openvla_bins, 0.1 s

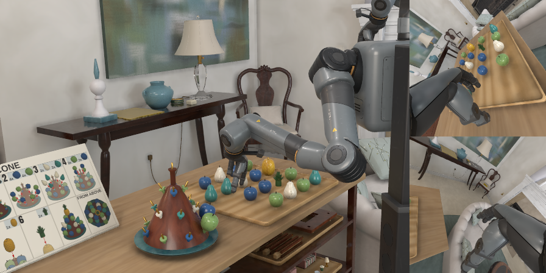R 620 -317 1866, 4 97 23, -4 -22 97, 96, tips 17 -13 122, 29 106 123, 6 107 125, -18 107 121. L 105 158 1607, -14 95 27, -26 23 -94, 62, tips 17 -7 124, 27 -86 125, 6 -86 125, -13 -41 67. Base. Camera 645, -4 -97 -23

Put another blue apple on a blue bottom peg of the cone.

128 128 128 128 128 128 255 128 128 128 128 128 128 128 128 128 128 128 128 135 127 145 127 129 122 165 128 128 128 128 128 128 128 128 128 128 128 128 128 128 128
